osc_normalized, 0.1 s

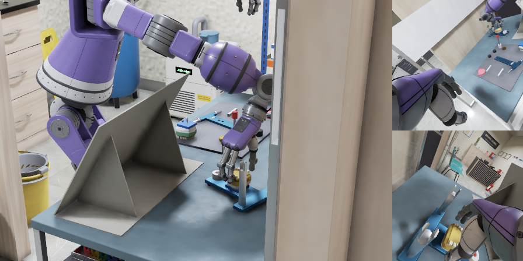R 468 -548 65, -1 0 -100, -65 -76 1, 72, tips 15 3 124, 24 90 126, 6 91 126, -10 40 65. L 448 265 292, 0 0 -100, -71 71 0, 39, tips 15 -20 124, 24 -73 125, 7 -74 126, -10 -41 66. Base. Camera 510 -1973 798, -10 91 -40, 99 11 0

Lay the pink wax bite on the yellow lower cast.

[0.008, 0.067, 0.084, 0.000, -0.003, 0.029, -0.51, 0.000, 0.000, 0.000, 0.000, 0.000, 0.000, 0.000, 0.000, 0.000, 0.000, 0.000, 0.000, 0.000, 0.000, 0.000, 0.000, 0.000, 0.000, 0.19, 0.000, 0.000, 0.000, 0.000, 0.000, 0.000, 0.000, 0.000, 0.000, 0.000, 0.000, 0.000, 0.000, 0.000, 0.000]
